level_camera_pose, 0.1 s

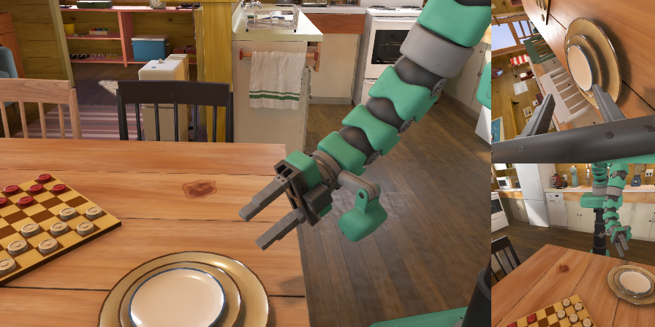R 20 348 485, -77 43 -47, 38 90 21, 60. Camera 459, 0 45 90, 100 -1 0
R505587371423543453538590521060

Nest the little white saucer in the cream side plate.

R507582373423543454537590521060
